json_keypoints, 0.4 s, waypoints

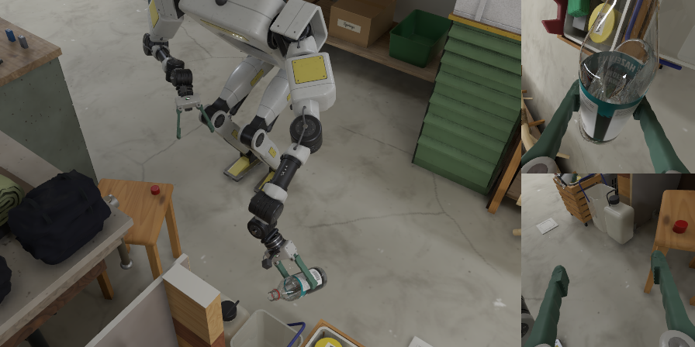R 410 -11 562, 50 71 -50, 82 -58 1, 123. L 696 711 469, 3 70 -71, 16 -71 -69, 69. Camera 1532 1168 1923, -57 -43 -70, -60 80 0
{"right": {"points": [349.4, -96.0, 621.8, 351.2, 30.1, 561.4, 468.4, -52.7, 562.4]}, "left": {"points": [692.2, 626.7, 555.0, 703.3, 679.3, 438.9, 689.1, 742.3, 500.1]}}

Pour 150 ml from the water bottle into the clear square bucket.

{"right": {"points": [349.2, -96.3, 621.8, 350.9, 29.8, 561.5, 468.1, -52.9, 562.6]}, "left": {"points": [695.2, 627.0, 554.8, 703.9, 684.6, 442.7, 692.1, 739.8, 498.1]}}
